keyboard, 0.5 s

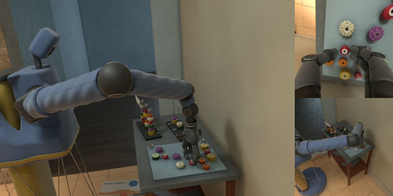R 163 686 1071, 0 100 -1, -24 1 97, 36, tips 0 -30 176, 15 29 178, -15 28 178. Base. Camera 736, -3 31 95, 100 9 0

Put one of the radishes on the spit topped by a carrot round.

> f12 x29 thumb 0 10 -2 index 0 -8 -1 middle 0 -8 -1
